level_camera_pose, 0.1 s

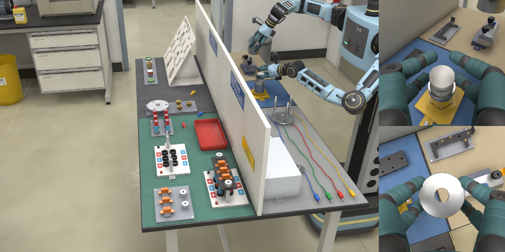R 336 777 2032, -50 86 11, 21 0 98, 42, tips 19 -29 131, 19 29 131, -19 31 130, -19 -31 130. L 348 844 1845, -58 36 73, 78 -1 63, 14, tips 19 17 129, 19 -13 128, -19 -25 131, -19 26 131. Base. Camera 980, -1 53 84, 100 2 0
R584694758450586511521500598042t500500500i500500500m500500500r500500500 L587711711442536573578499563014t500500500i500500500m500500500r500500500 B500500500

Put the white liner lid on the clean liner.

R584694758450586511521500598027t500512498i501478494m501473491r501528490 L587713711441535573578500563014m500512497r500487497
